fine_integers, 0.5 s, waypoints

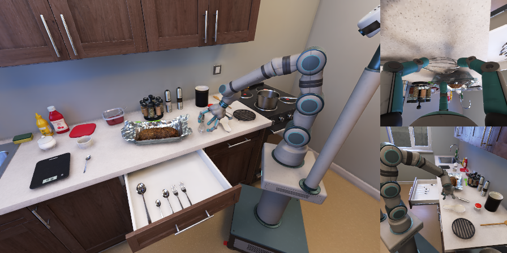R 545 -95 209, 55 17 -82, 18 93 32, 78, tips 0 -51 178, 42 24 178, -42 24 178. Camera 284 880 865, 30 -78 -55, -94 -35 -2
54524,-9459,20892,3630,25444,3519,7847,0,-5067,17785,4158,2390,17765,-4197,2424,17765

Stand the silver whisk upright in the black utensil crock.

55507,-9074,18485,3740,25421,3486,7493,0,-4657,17952,3903,2247,17927,-3936,2240,17926
